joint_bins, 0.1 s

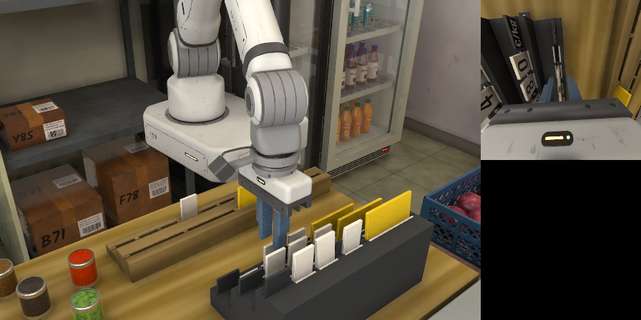R joints -63 38 88 0 54 69, 336 532 86, 0 0 -100, -10 -99 0, 24. Torso joints 490. Base. Camera 787 950 558, -59 -64 -49, -73 68 -1

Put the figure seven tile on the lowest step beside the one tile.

125 119 140 128 125 131 55 128 128 128 128
